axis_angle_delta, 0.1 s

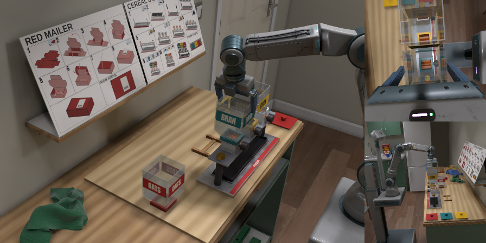R 527 56 322, 1 -34 -94, -100 -3 0, 110. Base. Camera 52 1110 967, 46 -71 -54, -82 -56 4

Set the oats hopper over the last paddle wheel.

position: 0.0 1.2 2.9; rotation: 0.95 -0.30 0.03 0.2
base: 0.0 0.0 0.0
